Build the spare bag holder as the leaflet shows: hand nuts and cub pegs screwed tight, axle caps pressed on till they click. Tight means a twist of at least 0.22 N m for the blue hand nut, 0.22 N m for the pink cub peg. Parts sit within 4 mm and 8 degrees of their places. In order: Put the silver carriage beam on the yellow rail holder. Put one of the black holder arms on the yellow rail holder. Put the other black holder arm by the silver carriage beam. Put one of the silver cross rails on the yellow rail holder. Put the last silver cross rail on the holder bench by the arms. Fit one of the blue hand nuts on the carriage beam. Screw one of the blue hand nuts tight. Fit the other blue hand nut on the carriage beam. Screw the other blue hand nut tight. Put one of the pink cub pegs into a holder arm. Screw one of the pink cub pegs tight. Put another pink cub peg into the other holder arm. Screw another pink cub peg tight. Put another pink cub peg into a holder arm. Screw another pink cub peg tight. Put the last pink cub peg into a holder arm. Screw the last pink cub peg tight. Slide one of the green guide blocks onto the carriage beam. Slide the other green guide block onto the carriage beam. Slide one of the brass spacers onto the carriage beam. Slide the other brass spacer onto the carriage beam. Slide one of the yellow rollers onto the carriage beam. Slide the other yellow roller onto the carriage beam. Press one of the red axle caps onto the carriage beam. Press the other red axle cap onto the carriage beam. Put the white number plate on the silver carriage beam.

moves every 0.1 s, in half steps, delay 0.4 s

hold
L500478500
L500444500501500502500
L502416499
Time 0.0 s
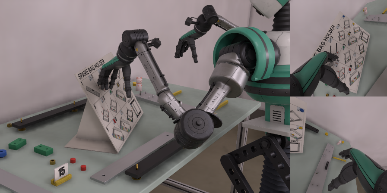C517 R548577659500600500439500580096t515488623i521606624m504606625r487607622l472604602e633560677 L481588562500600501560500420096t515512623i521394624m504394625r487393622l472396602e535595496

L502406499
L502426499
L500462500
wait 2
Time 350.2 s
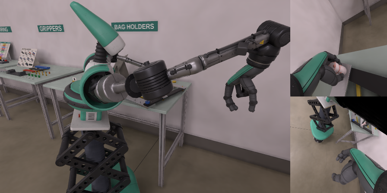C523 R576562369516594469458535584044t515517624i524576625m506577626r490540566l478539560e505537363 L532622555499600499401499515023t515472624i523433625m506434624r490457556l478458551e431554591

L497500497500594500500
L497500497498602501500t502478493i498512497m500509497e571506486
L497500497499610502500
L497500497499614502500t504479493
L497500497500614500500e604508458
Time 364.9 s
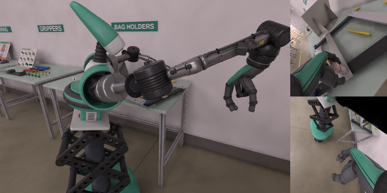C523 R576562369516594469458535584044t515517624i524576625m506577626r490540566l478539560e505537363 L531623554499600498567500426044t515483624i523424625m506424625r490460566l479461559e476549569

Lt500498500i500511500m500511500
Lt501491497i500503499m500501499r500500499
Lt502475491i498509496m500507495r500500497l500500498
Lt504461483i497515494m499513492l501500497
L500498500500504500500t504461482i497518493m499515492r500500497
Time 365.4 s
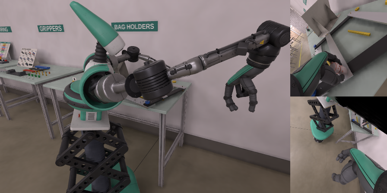C523 R576562369516594469458535584044t515517624i524576625m506577626r490540566l478539560e505537363 L531623554499600498567500426025t515475625i524434626m506436626r490460566l479461559e476549569

L498500501500524500500t504465485i498518494m499516493r500500497l501499497
L498500501500550500500t503472490i499514496m500513495r500500497
L497500503500580500500t503471489i498515495r500500497l500500498e468476524
L499500504500602500500t503472490i498514496m500512495r500500497l500500498
L499500504500614500500t503468488i498516495m500514494l500500498
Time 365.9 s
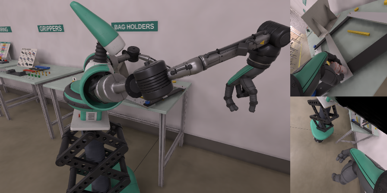C523 R576562369516594469458535584044t515517624i524576625m506577626r490540566l478539560e505537363 L531623554499600498562500422023t515472624i523434625m505436625r490460562l479461556e475548569

L499500502500618500500t504465485i498518494m500516493r500499498l500499498
L499500502500618500500t504461482i497520493m499518492
Re500500500 L500502500498618499500r499499499l500499499e395534558
L500500500500616500500r499499499l500499499
L499500502500614500500t505462483
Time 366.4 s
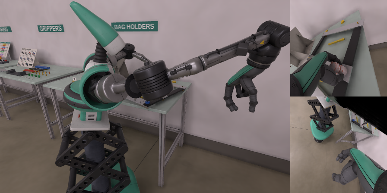C523 R576562369516594469458535584044t515517624i524576625m506577626r490540566l478539560e505537363 L531623554499600499491499400023t515472624i524434625m506436625r491460558l479460553e466544576

L499500502498608499500
L500500500498602499500r500498499
L500500500498594499500
L501500498498584499500
L501500498498578501500
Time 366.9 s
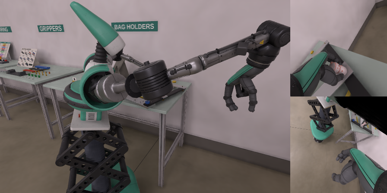C523 R576562369516594469458535584044t515517624i524576625m506577626r490540566l478539560e505537363 L531623555499600500410499456022t515472624i524434625m505436625r490459557l478458551e442550589

L501500498499578502500
L501500498500578500500
L499500498500580500500
L499500498500588500500
L499500498499602502500
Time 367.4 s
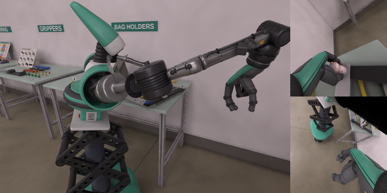C523 R576562369516594469458535584044t515517624i524576625m506577626r490540566l478539560e505537363 L532622555499600499407500538022t515472624i524434625m504436625r490457556l478458551e432554591

L499500496499612502500i497521492m501518491e586506478
L497500495500616500500
L497500495500618500500e604504458
L497500495499618502500
L497500497501610502500
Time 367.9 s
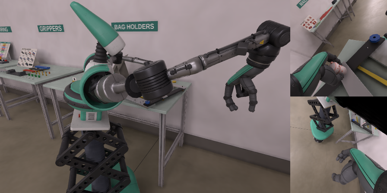C523 R576562369516594469458535584044t515517624i524576625m506577626r490540566l478539560e505537363 L532622554500600498465502594022t514472624i524434625m505436625r490457556l478458551e445557588

L495500496502598501500e576500449
L494500498502584501500
L494500498504572501500
L496500501504560501500
L495500503504552501500m500515492
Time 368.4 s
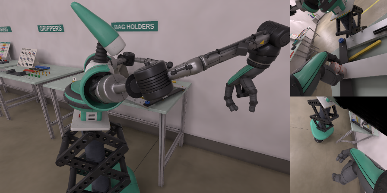C523 R576562369516594469458535584044t515517624i524576625m506577626r490540566l478539560e505537363 L533623553500600496557503582022t516472624i524434625m506436625r490457556l478458551e469559577

L494500505502542501500t498461482e517492484
L494500505502534501500
L494500505504524501500
L494500505504518501500t495461482m500514493
L494500507502512501500
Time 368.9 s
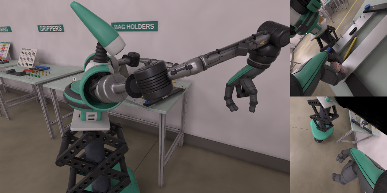C523 R576562369516594469458535584044t515517624i524576625m506577626r490540566l478539560e505537363 L532623553500600496590502544022t522473624i523434625m506438624r490457556l478458551e476558570

Lt493461482
L496500507
hold
Ri500501500 Lt494463484i498520493m500513494
Rt500495500i500505500m500505500 Lt495481494i499510497m500506497
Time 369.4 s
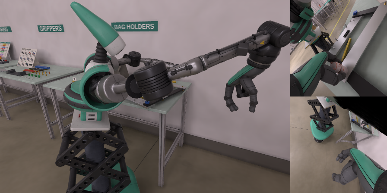C523 R576562369516594469458535584044t515517624i524576625m506577626r490540566l478539560e505537363 L532623552499600496595502532022t522473624i523434625m506438625r490457556l478458551e477558569

R498498501499500502500 Lt500501500i499500500m500499500
Li500499500
R499496502 L496498505t500501500i500498500m500498500
R502498507500506500500 L499490502t500501500i500497500m500497500
R508500517500514500500 L501478498t500502500i500496500m500496500
R513502533506528502500 L501456496t497507499i500491500m501489500r500500503l501502502
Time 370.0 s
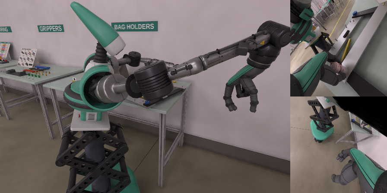C523 R576562369516594469458535584053t515513624i524581625m506581626r490540566l478539560e506537364 L532623553499600496595502531025t522475625i523433625m505438625r490457556l478458551e477558569

R521500550513540504500 L501434498t495508499i501491500m501489500r500501504l500502506
R525498564522550504500e511496514 L496414501t495505500i501495500r500504505l500501504e491458502
R525496570524554503500e503498503 L487400500i501500500r500502505l500500502e485432500
R525496570527558502500e492504491 L471396500t498500500i500501500r500499504l500500502e473416507
R523498569530558498500 L452400500r500499503e452416513
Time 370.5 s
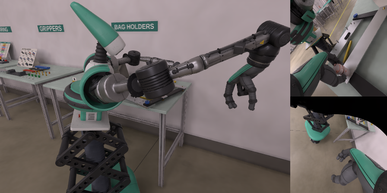C523 R578562374510595470469532590054t515512624i524581625m506582626r490540566l478539560e507537365 L532617552499600497595502531038t520480624i523425625m506429625r490457558l479460552e477556569

R523498569529558494500 L435408500502498499500r500500502e436430525
R523494571525558493500 L427410499504498493500t499500500l501500502e424440532
R519498564518550495500 L421416499506500485500r500501501e407456539
R514496550510538495500 L419416499508500473500e391466543
R507498531503524497500 L417418498510500467500r500500501e386482541
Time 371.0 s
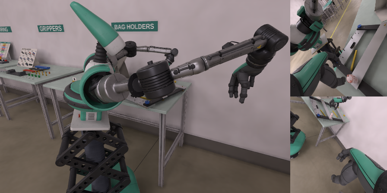C523 R584562392498599490516510598054t515512624i524581625m506582626r490540566l478539560e507537365 L525593553499600498595501531045t516483624i524423625m506424625r490459564l478460557e471539571

R502498513 L415420498512500466500e389498536
L428432497510500472500e409506525
R501500498501500498500 L449450497508498479500
L473472500503498488500
L489488501
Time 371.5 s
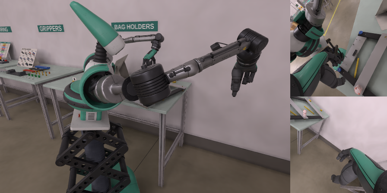C523 R588561406499600500548500588054t515512624i524581625m506582626r490540566l478539560e503539361 L505571553520598506593479530045t515484624i524423625m506424625r490460566l479460559e446528580

hold
hold
hold
hold
hold
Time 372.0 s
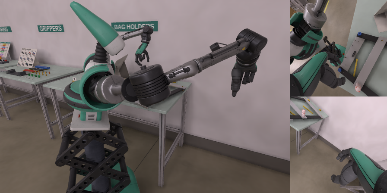C523 R588561406500600501548499587054t515512624i524581625m506582626r490540566l478539560e503539360 L496562553533594511589465529045t515484624i524423625m506424625r490460566l479460559e431530584

B498503500
B495508500
B491513500
B488518500
B485523500
B482529500
B479533500
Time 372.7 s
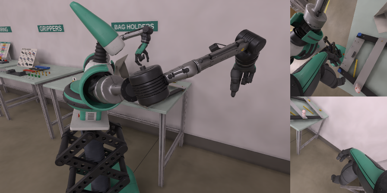C523 R586562407500600501548499588054t515512624i524581625m506582626r490540566l478539560e500539362 L494562555532594511589466529045t515484624i524423625m506424625r490460566l479460559e429530586

B476537499
R497496503 B474540499
B472544500
B470547500
B469549500
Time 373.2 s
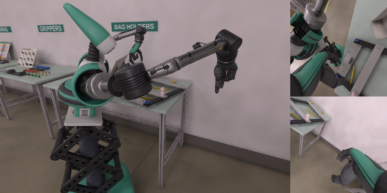C523 R574561417500600501548499588054t515512624i524581625m506582626r490540566l478539560e490539371 L482562565532594511589466529045t515484624i524423625m506424625r490460566l479460559e419530595

B468550500
B467551500
B466551499
B467551500
B468550500
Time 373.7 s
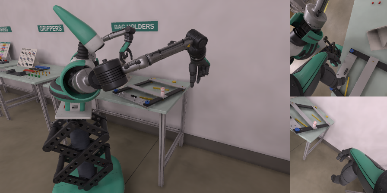C523 R551561438500600501548499587054t515512624i524581625m506582626r490540566l478539560e466539392 L459562586533594511589466529045t515484624i524423625m506424625r490460566l479460559e394530616

B469549500
B470547499
B471545500
B473542500
B475538500
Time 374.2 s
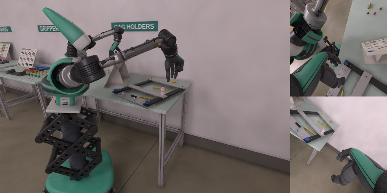C523 R529561455500600501549499587054t515512624i524581625m506582626r490540566l478539560e447539408 L438562603533594511589466529045t515484624i524423625m506424625r490460566l479460559e375530632

B478533499
B481529500
B485525500
B488520500
B491514500
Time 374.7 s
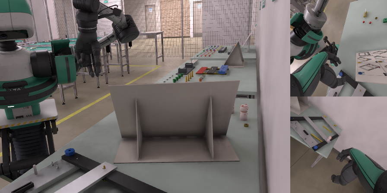C517 R314537364501600500592499460054t515512624i524581625m506582626r490540566l478539560e259515442 L452538470514594468538466414045t515484624i524423625m506424625r490460566l479460559e475506535

B494509500
hold
B500502504
B501502510
B501505518
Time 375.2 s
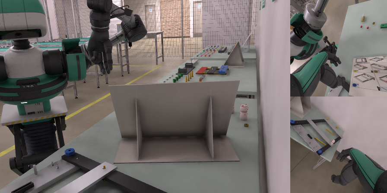C517 R321537374501600500592499460054t515512624i524581625m506582626r490540566l478539560e267515453 L459538480514594468538466414045t515484624i524423625m506424625r490460566l479460559e483506546

B501507525
B502510532
B502512539
B503514546
B503515552
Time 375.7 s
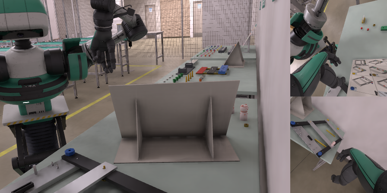C517 R330538373501600500593499464054t515512624i524581625m506582626r490540566l478539560e274515451 L464538485515594469542466416045t515484624i524423625m506424625r490460566l479460559e485506553

B503517557
B503519563
B503521569
B503522573
B503524577
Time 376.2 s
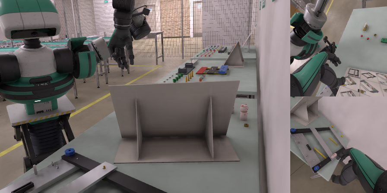C517 R366538372501600500598499481054t515512624i524581625m506582626r490540566l478539560e297515439 L479538504520594472555466424045t515484624i524423625m506424625r490460566l479460559e489506576

B504525581
B504526584
B503526586
B503527588
B503527590
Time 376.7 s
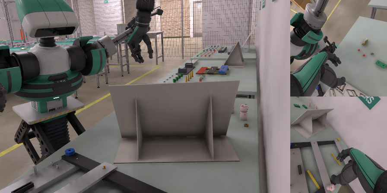C517 R415538381501600500600499504054t515512624i524581625m506582626r490540566l478539560e328515431 L494538536526594478571466439045t515484624i524423625m506424625r490460566l479460559e488506604

B504527590
B504527590
B504528590
B503527589
B503526587
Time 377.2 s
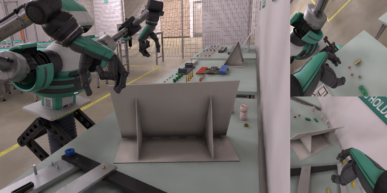C517 R474537410500600500594499534054t515512624i524581625m506582626r490540566l478539560e376515431 L502538582532594487587466464045t515484624i524423625m506424625r490460566l479460559e476506644

B504525584
B504525581
B503524578
B503523574
B503521570
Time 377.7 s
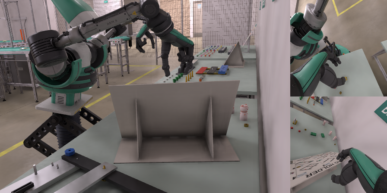C517 R523537457500600500579500562054t515512624i524581625m506582626r490540566l478539560e422515446 L496538629534594497594466492045t515484624i524423625m506424625r490460566l479460559e451506679

B503519565
B503518559
B503516553
B503514547
B502512540
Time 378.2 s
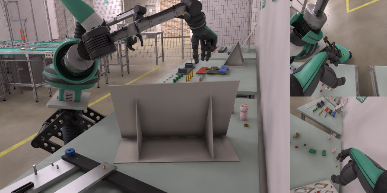C517 R550537506500600500560500580054t515512624i524581625m506582626r490540566l478539560e457515470 L479538665534594506592466517045t515484624i524423625m506424625r490460566l479460559e422506703

B502511533
B501508526
B501506519
B501503512
hold
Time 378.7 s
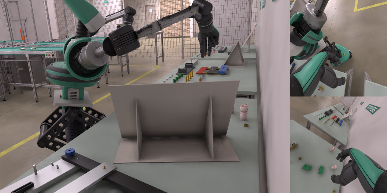C517 R561537541500600500545500589054t515512624i524581625m506582626r490540566l478539560e477515491 L464538686532594512588466533045t515484624i524423625m506424625r490460566l479460559e399506713

hold
hold
hold
hold
hold
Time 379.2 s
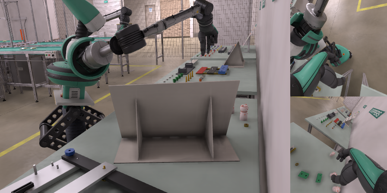C517 R563537552500600501541499591054t515512624i524581625m506582626r490540566l478539560e482515499 L459538691532594513586466537045t515484624i524423625m506424625r490460566l479460559e391506716

hold
R503502499500502500500
R513516501500512500500
R526534499498524499500
R543560500498540499500
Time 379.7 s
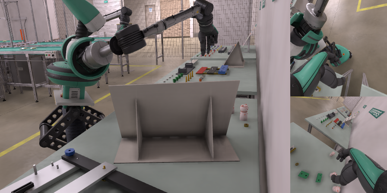C517 R563537551500600501541499591054t515512624i524581625m506582626r490540566l478539560e482515499 L459538691532594513586466537045t515484624i524423625m506424625r490460566l479460559e392506716

R558578499500552500500
R565586500500560500500
R567588498501562498500
R566586500499560497500
R565588500499560497500
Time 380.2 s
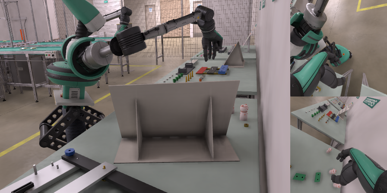C517 R569546551500600500559500581054t515512624i524581625m506582626r490540566l478539560e482517499 L459538691532594513586466537045t515484624i524423625m506424625r490460566l479460559e392506716

R562588501499558497500e532520534
R558590499501554498500e534522539
R548588499501544498500e531524540
R535578499499532497500e524524533
R518564498499518497500e515528517
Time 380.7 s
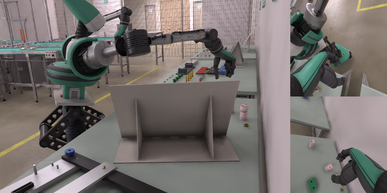C517 R588571551500600500593500536054t515512624i524581625m506582626r490540566l478539560e489521505 L459538691532594513586466537045t515484624i524423625m506424625r490460566l479460559e392506716

R509544499
R500530500
R500514500
R498508499
R500506500
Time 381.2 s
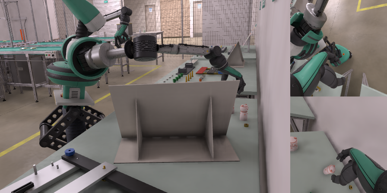C517 R595588551500600500599500513054t515512624i524581625m506582626r490540566l478539560e495526512 L459538691532594513586466537045t515484624i524423625m506424625r490460566l479460559e392506716

R500502500
hold
hold
hold
hold
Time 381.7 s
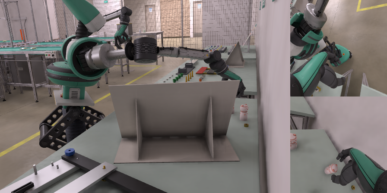C517 R595591551501600500599500513054t515512624i524581625m506582626r490540566l478539560e495528512 L459538691532594513586466537045t515484624i524423625m506424625r490460566l479460559e392507716

R499498502
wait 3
R500514500
R501532498
R501550498
R501554498
R500548500
R500538500
R500526500
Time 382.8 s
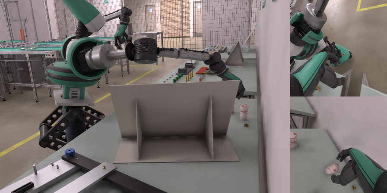C517 R595594551500600500599500513054t515512624i524581625m506582626r490540566l478539560e495529513 L459538691532594513586466537045t515484624i524423625m506424625r490460566l479460559e392507716

R498518499
R498510499
R500506500
hold
hold
